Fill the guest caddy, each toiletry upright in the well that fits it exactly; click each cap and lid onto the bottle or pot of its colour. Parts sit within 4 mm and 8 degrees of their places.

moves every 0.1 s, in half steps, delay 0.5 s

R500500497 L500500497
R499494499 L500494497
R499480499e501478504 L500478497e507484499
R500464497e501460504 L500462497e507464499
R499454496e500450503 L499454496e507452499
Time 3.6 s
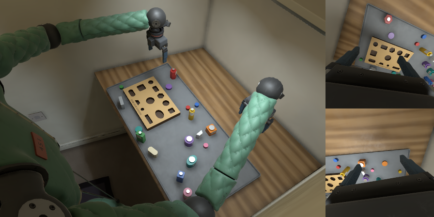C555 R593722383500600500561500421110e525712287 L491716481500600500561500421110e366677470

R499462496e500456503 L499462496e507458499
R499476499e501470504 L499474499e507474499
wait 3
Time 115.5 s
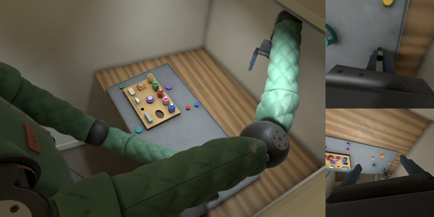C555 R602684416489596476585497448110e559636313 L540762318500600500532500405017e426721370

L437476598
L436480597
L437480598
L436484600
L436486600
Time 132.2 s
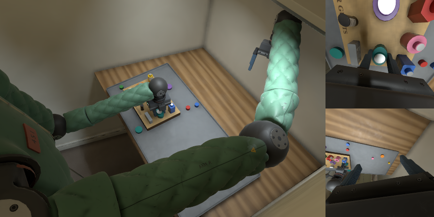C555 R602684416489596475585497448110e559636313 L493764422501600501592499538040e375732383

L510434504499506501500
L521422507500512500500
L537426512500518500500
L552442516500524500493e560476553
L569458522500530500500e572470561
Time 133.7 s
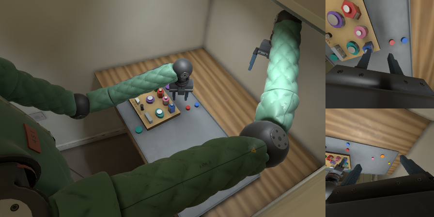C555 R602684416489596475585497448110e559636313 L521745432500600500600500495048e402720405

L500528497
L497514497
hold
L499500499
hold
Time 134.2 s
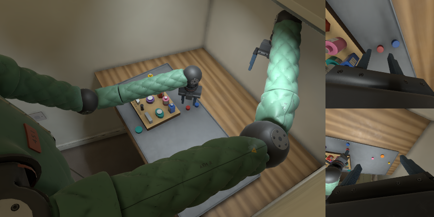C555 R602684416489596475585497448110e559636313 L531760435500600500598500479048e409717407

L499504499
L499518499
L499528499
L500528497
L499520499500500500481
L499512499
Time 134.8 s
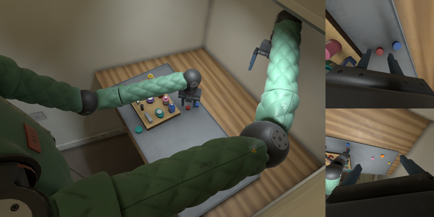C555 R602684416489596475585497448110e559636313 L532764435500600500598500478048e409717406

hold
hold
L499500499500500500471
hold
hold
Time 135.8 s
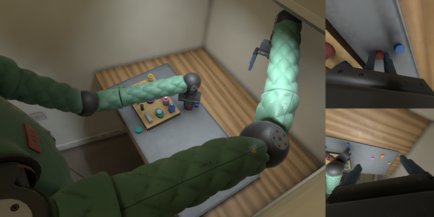C555 R602684416489596475585497448110e559636313 L532770435500600500598500478023e409718405

L418426539
L409434544
L406442544
L408454543
L412468542
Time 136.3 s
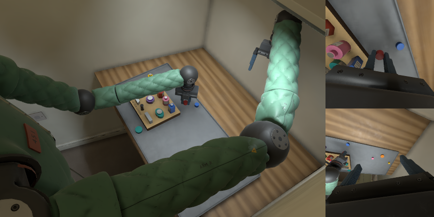C555 R602684416489596475585497448110e559636313 L526758437500600500598500478023e405718407

L428494532
L447518524
L472532511
L489532506
L497522500
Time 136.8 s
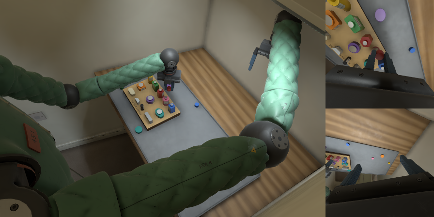C555 R602684416489596475585497448110e559636313 L503743448500600500598500478023e387718416

hold
hold
hold
hold
L499504496
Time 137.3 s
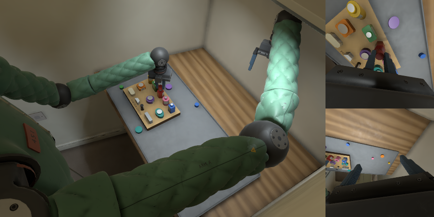C555 R602684416489596475585497448110e559636313 L494748453500600500598500478023e376719417

L499508496
L499510496
L499510499
L499510499
L499510499
L499510499
L499512499
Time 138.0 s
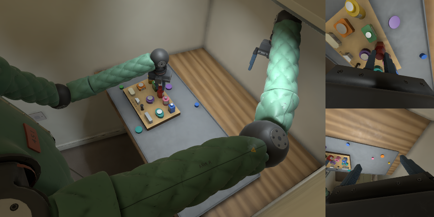C555 R602684416489596475585497448110e559636313 L494749453500600500598500478023e376719417

L500512497
L500510497
L499510499
L499512499
L499514499
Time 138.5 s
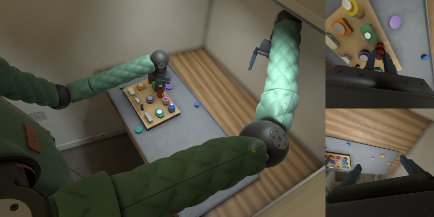C555 R602684416489596475585497448110e559636313 L494752453500600500598500478023e376720416

hold
L497508497
L497504497
L499498499
L497494497
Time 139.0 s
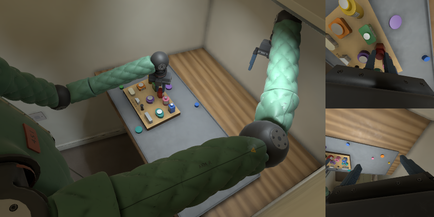C555 R602684416489596476585497448110e559636313 L494754453500600500598500478023e376720416

L497490497e503494509
L499490499
L499494499
hold
hold
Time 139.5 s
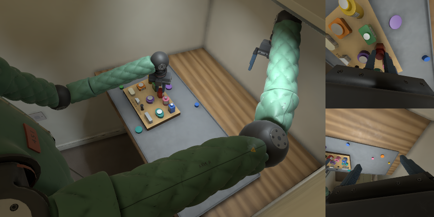C555 R602684416489596475585497448110e559636314 L494753453500600500598500478023e376720416

L500506497
L500510497
hold
L499502499501500499515
hold
hold
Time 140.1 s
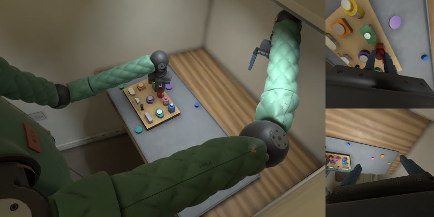C555 R602684416489596475585497448110e559636313 L494752453500600500598500478023e375719417

hold
L499498499
L501482501499500501500
L504462507
L517452528
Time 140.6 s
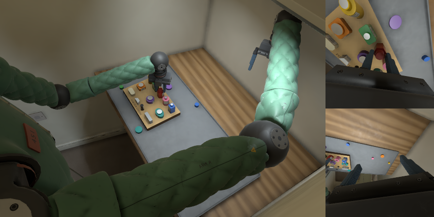C555 R602684416489596475585497448110e559636313 L494753453500600501598500478038e375719416

L531460551500500500524
L540480567
L542510568
L533542557
L525564543
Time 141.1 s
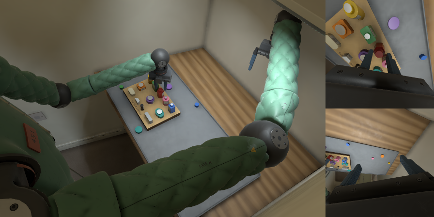C555 R602684416489596475585497448110e559636313 L495750453500600500598500478038e376719417

L513576524
L506572511
L501556501
L500538497
L500518497
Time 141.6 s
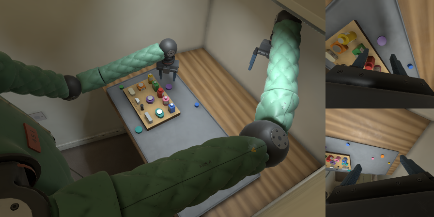C555 R602684417489596475585497448110e559636313 L504748469500600499598500478062e388713424

hold
hold
hold
L497512500
L497522500
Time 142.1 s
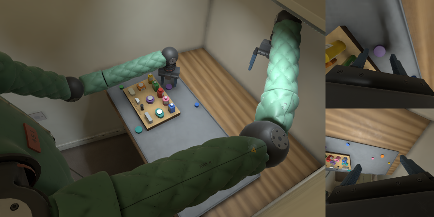C555 R602684416489596475585497448110e559636313 L506764472500600500598500478062e390714423

L497524500
L499518499501500499481
L499512499
hold
hold
L499500499500500500460
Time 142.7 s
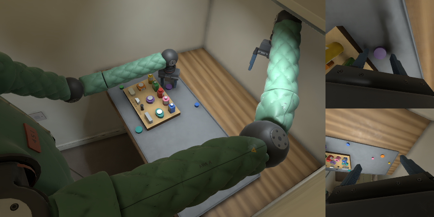C555 R602684416489596475585497448110e559636313 L506767472500600500598500478062e390714422

L499500499500500500460
L499500499500500500490
L499500499500500500490
L499498499500500500490
L500484497
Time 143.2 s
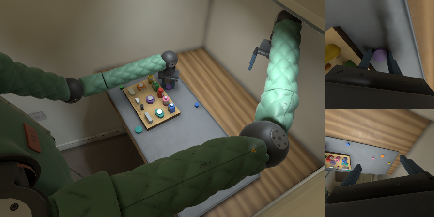C555 R602684416489596475585497448110e559636313 L506770473500600500598500478037e390715421

L499464496e501492513
L493436493
L486418489
L478410474
L465418462
L451432447
L441450437
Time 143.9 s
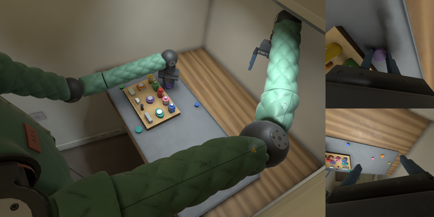C555 R602684416489596475585497448110e559636313 L506767472500600500598500478037e390714422

L433472426
L429488422
L433510426
L443528439e441516471
L462548459
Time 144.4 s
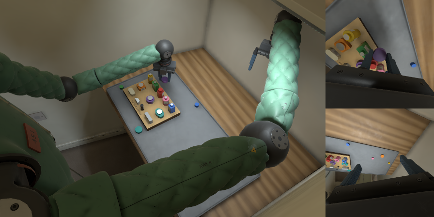C555 R602684416489596475585497448110e559636313 L499746465501600501598499478037e382715423

L478558474
L490550487
L496536493
L499518499
hold
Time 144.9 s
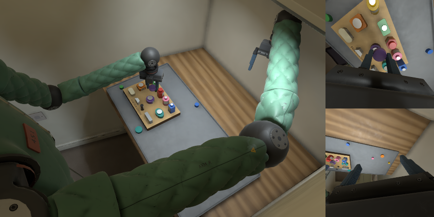C555 R602684416489596475585497448110e559636313 L483745448500600500598500478037e365720415

hold
hold
L500502497
L500506497
L500510497501500499500
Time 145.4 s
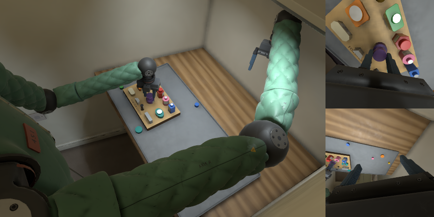C555 R602684416489596475585497448110e559636313 L480755445500600500598500478037e360722412

L500512497
L500512497
L501512499
L500512500
L499512499
L497510497
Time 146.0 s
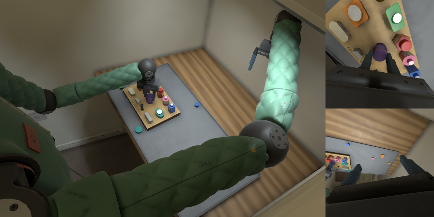C555 R602684416489596475585497448110e559636313 L480756445500600500598500478037e360722411

L497514497
L499516499
hold
L500512497
L500508497
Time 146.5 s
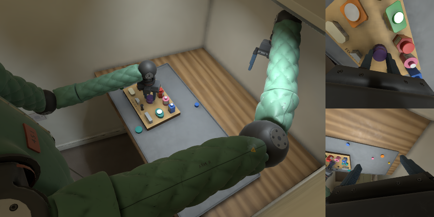C555 R602684416489596475585497448110e559636313 L480759445501600501598499478037e360722411

L499502499
L499498499
L499494499
L500490497
L500490497
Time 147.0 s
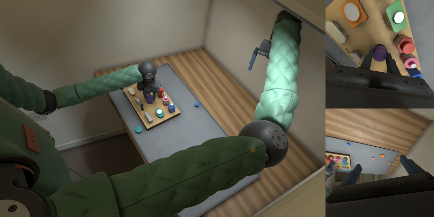C555 R602684416489596475585497448110e559636314 L480760445500600501598500478037e360722411

hold
hold
hold
hold
hold
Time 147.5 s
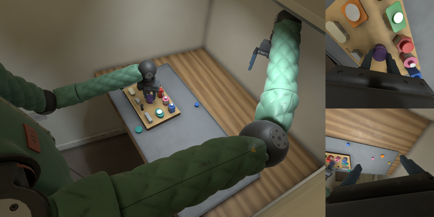C555 R602684416489596475585497448110e559636313 L480758445500600501598500478037e360723411

hold
hold
L500504497
L500510497
hold
L500504497500500500515
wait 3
L497498497
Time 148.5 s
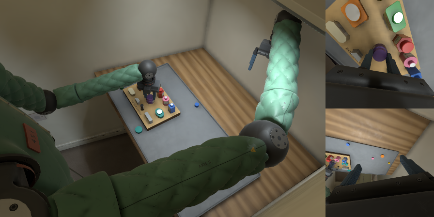C555 R602684416489596475585497448110e559636313 L480759445500600501598500478037e360722411

L497482491500502500500
L493464482500504500500
L486456457500510500500
L477458431499516501510
L468470405499522501500
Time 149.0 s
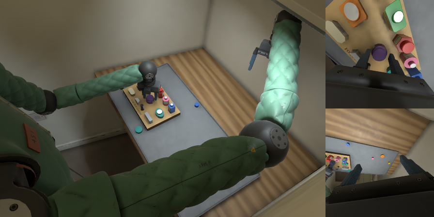C555 R602684416489596475585497448110e559636313 L481759444500600501598500478052e360723410

L466484394500524500500e462504484
L464498387500526500500
L464510392500524500500
L467526401499522501500
L472540415499520501500
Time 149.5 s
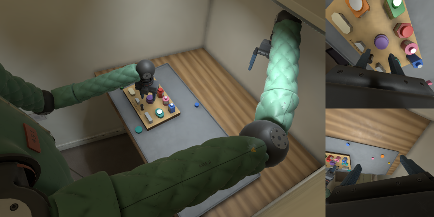C555 R602684416489596475585497448110e559636313 L478751436500600500596500472056e357723410

L481554440500514500500
L488560465500508500500
L494554483
L500536494
L499520499
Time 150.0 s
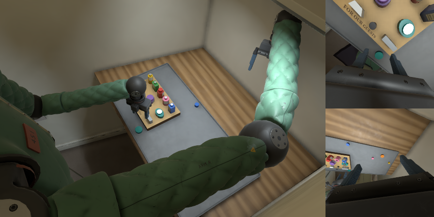C555 R602684416489596475585497448110e559636314 L470751412500600501589500454062e346724404

hold
hold
hold
L499512499499500499500
L499524499
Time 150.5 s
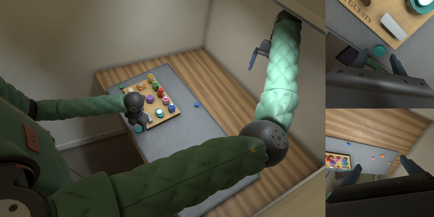C555 R602684416489596475585497448110e559636314 L467764401500600500584500446062e342725400

L499526499
L500520497500500500481
L500512497
L499506499
hold
